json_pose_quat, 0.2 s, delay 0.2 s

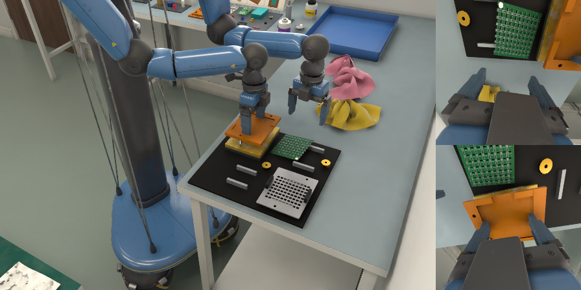R 383 165 83, 0 0 -100, 34 -94 0, 85. L 477 303 93, 0 0 -100, -97 -23 0, 94. Base. Camera 1072 -511 822, -60 46 -65, 64 77 -5
{"right": {"position": [0.383, 0.165, 0.083], "rotation": [0.000, 0.985, 0.175, 0.001], "gripper": 0.085}, "left": {"position": [0.477, 0.303, 0.093], "rotation": [0.001, -0.783, 0.622, 0.000], "gripper": 0.094}, "base": [0.000, 0.000, 0.000]}

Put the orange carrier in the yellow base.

{"right": {"position": [0.383, 0.164, 0.074], "rotation": [-0.003, 0.985, 0.175, -0.001], "gripper": 0.094}, "left": {"position": [0.476, 0.303, 0.093]}}
